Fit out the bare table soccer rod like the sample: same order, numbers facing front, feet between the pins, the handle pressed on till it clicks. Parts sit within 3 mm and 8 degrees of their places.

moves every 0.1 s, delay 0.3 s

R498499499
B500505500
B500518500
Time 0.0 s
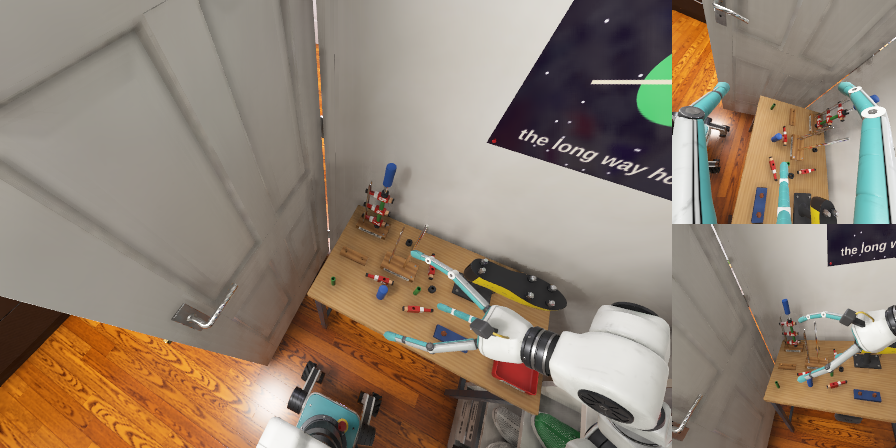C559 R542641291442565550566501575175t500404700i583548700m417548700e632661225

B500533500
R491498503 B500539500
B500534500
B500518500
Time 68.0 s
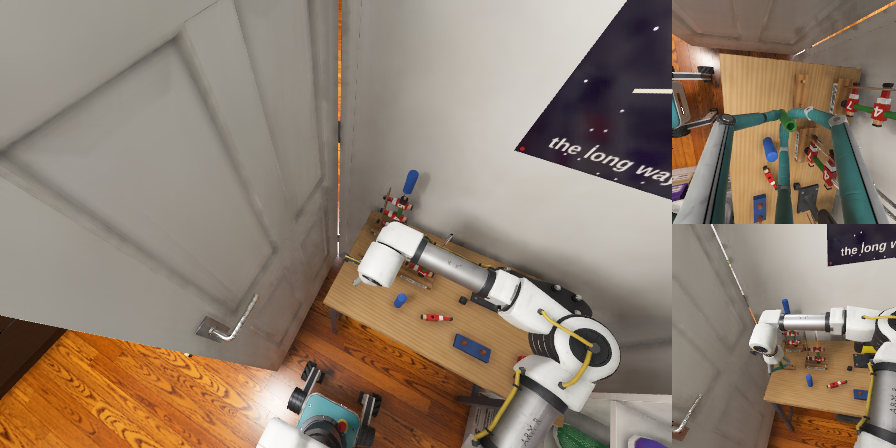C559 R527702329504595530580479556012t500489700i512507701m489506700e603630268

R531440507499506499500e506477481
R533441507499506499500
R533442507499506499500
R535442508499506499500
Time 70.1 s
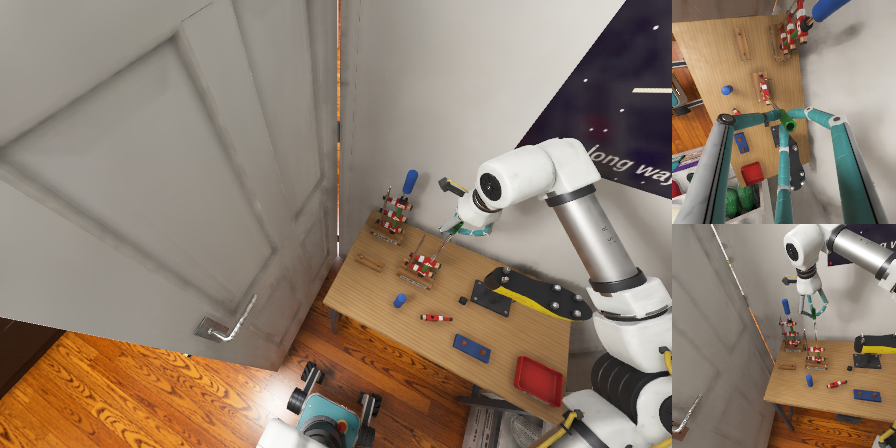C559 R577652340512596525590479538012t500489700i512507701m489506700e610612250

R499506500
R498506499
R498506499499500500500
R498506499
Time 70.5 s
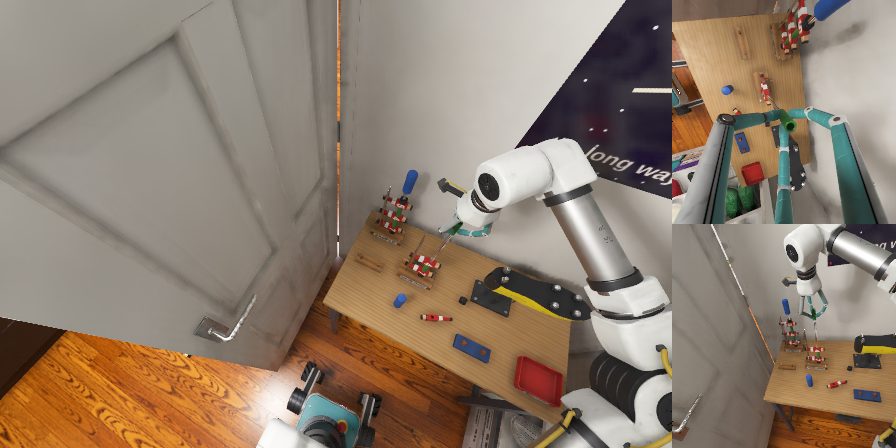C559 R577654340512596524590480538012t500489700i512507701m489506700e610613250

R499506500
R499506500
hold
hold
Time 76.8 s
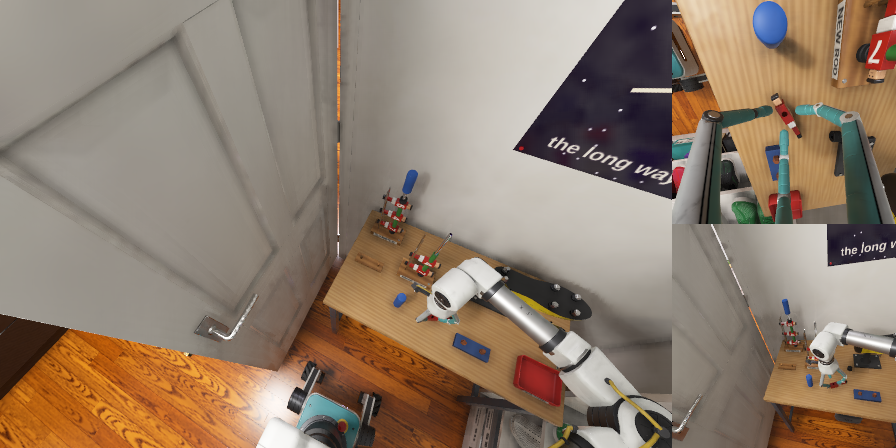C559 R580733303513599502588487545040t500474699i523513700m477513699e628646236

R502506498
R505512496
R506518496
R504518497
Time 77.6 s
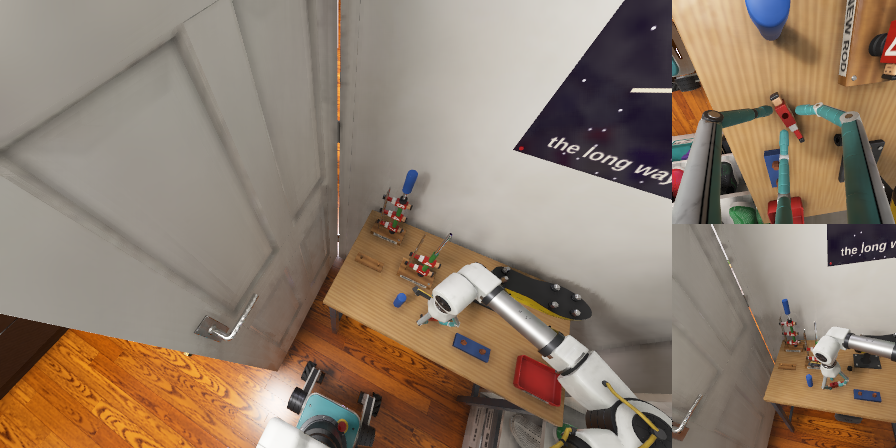C559 R582739302513599502588487545040t500474699i523513700m477513699e629648235

hold
hold
hold
Rt500504501i495497501m504497501
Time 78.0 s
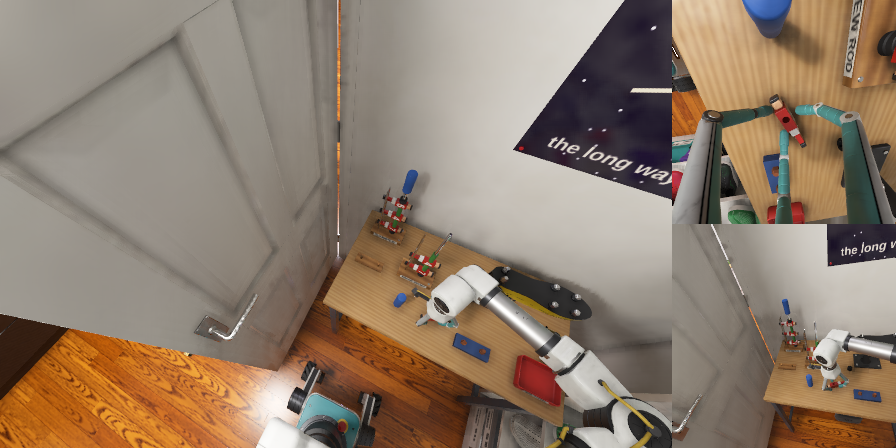C559 R582742302513599502588487545040t500474699i523513700m477513699e629650235

hold
Rt500505500i495497500m505497500
Rt500506500i494496499m505497500
Ri495497499
Rm502499500
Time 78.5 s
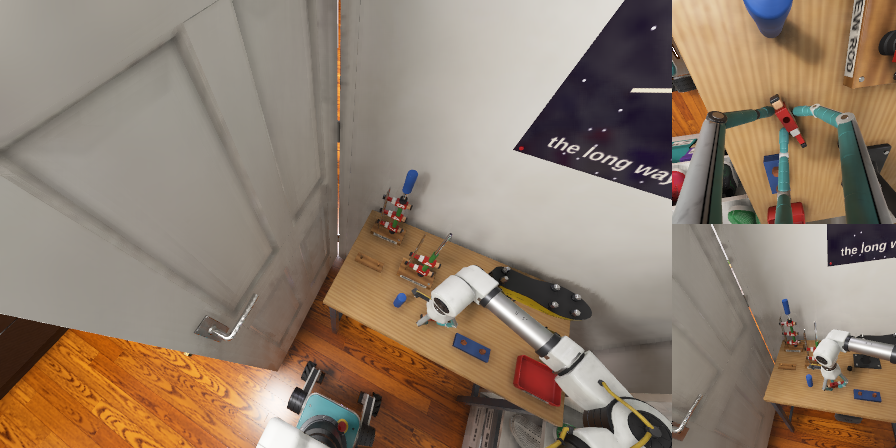C559 R582742302513599502588487545032t500477700i519511701m481511700e629650235

Rt500502499i494497499m502500499
Rt500503498i492496498
Rt500504498i492495497m503500498
Ri492494497m504500498
Rt500504499m505499498
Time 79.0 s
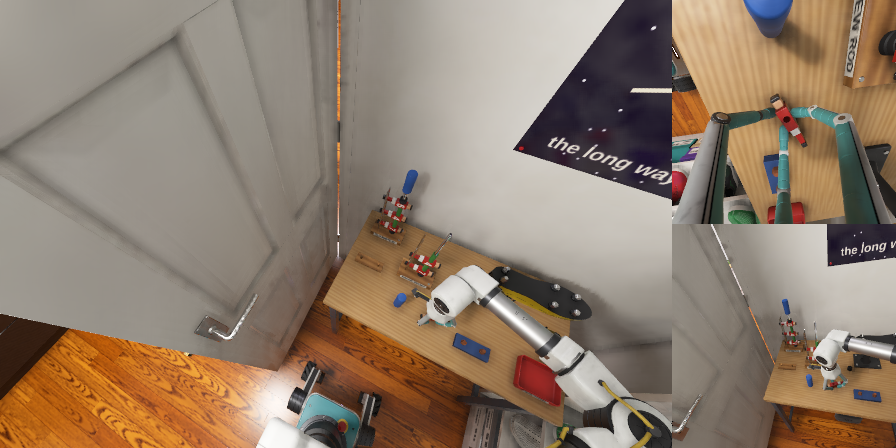C559 R582742302513599502588487545024t500482700i516509700m484509700e629650235

Rt500504500i493493497m506499499
hold
hold
R498487502500504500500
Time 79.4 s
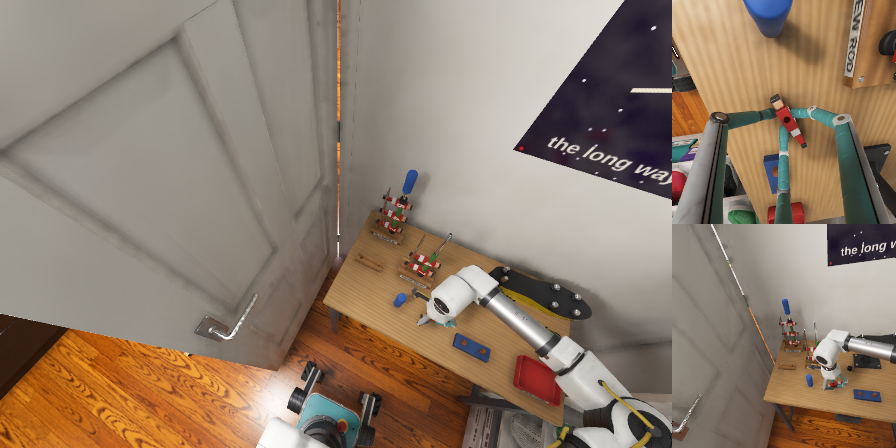C559 R582742302513599502588487545023t500482699i515509700m484509699e629650235

R497475504501508500500e500489499
R496461508502513500500e498484502
R496452510503517501500e497480502
R495447512503521502500
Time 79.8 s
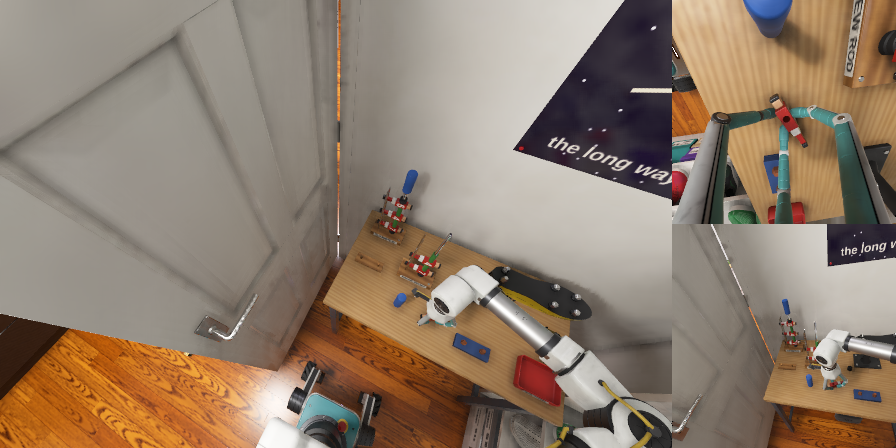C559 R582741302513599502589487545022t500482700i515508700m485508699e629650235

R495445512503523502500
R494446512503524502500
R494448512503524502500
R494450512503524502500
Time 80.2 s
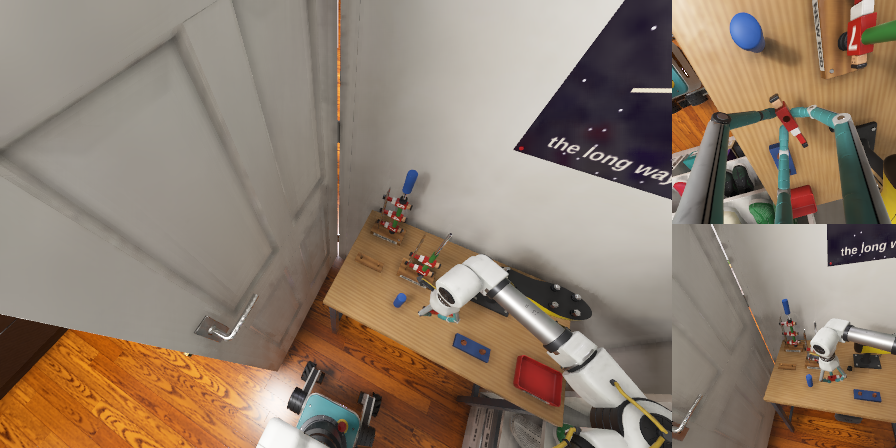C559 R581727305513599502595487528022t500482700i515508700m485508699e628643236

R494452512503524502500
R494454512503524502500e492480507
R494457512502524502500
R494460511502524502500
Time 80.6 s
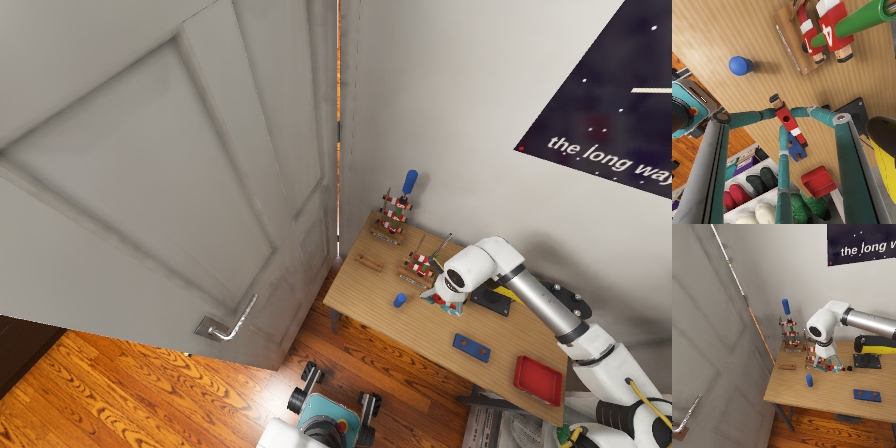C559 R579710309511599503599489500022t500482700i515508700m485508699e626637238

R494463510502524502500
R494467510502525502500
R495469510502525502500
R495473509502524502500
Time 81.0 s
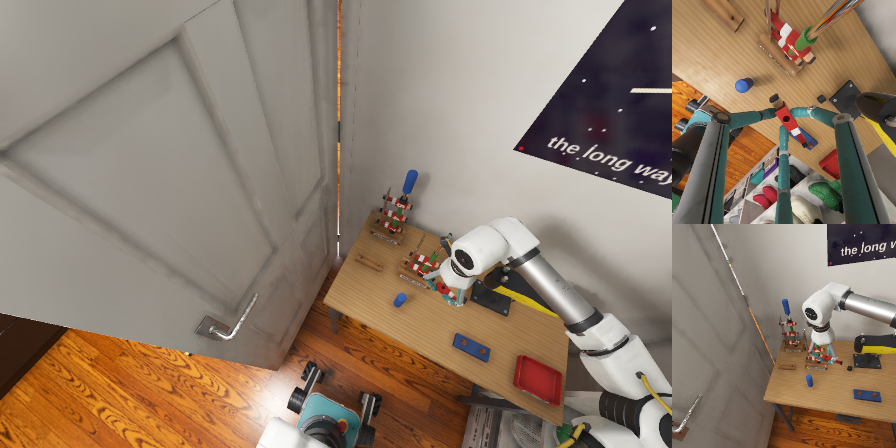C559 R578696314509600503596492473022t500482700i515508700m485508699e623631240

R495476509502524502500
R495479508501524502500
R494481508501524502500e494490505
R494484507501524502500e494492505
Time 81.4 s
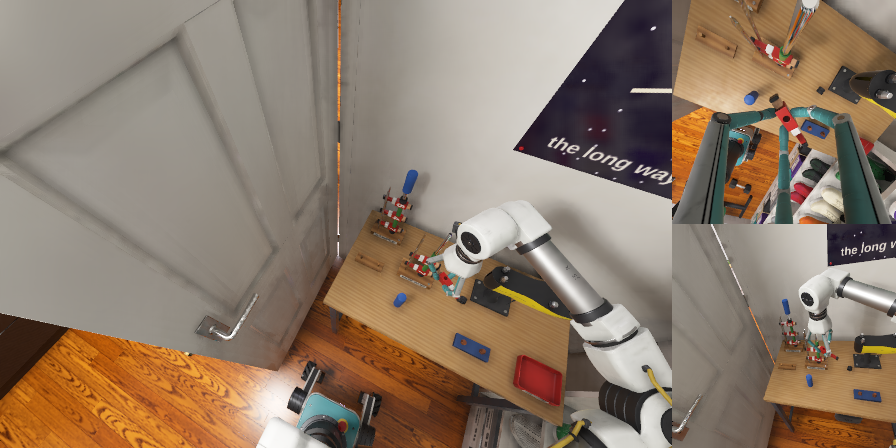C559 R576686317507600503584496447022t500482700i515508700m485508699e621626243

R495486507501525502500e495493504
R495487506501525502500e496494503
R494488506501524502500e496493502
R494488506501524502500e496496504
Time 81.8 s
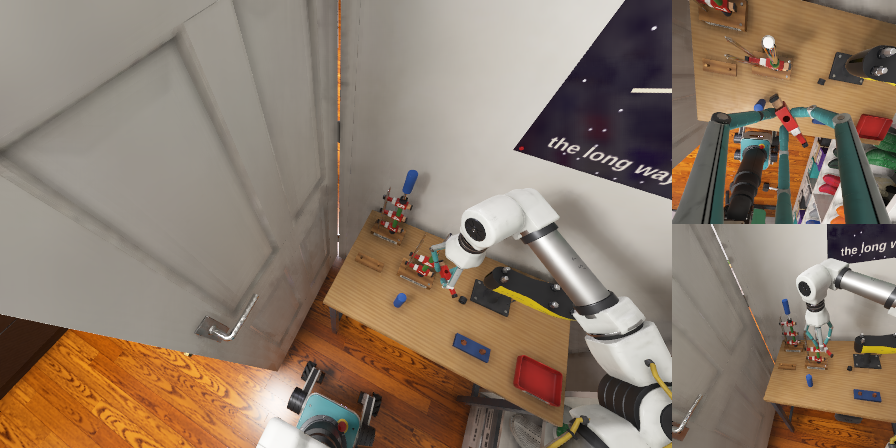C559 R574680320505600502567498425022t500482700i515508700m485508699e618623245

R494488506501524502500e496495503
R494487505501524503500
R493486505500524503500
R494484505500525502500
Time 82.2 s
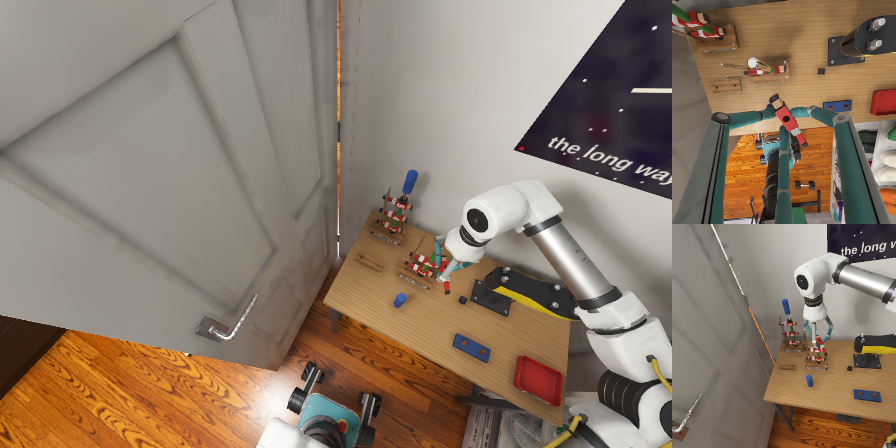C559 R573676322503600502543501410022t500482700i515508700m485508699e616620246

R493482505500525502500
R493480505500524502500
R494479505501524502500
R494479506500524502500
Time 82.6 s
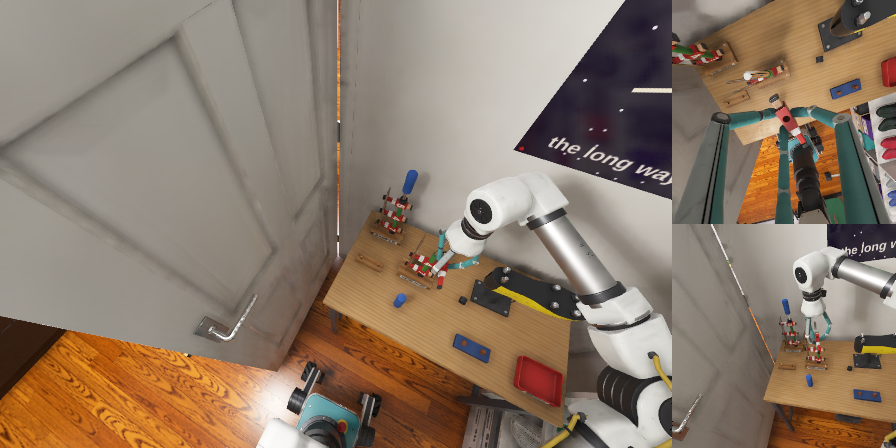C559 R571671323500600502516502401022t500482700i515508700m485508699e614617247

R495478506500525503500
R495478506500524503500
R495478506500524503500
R497479507500524502500
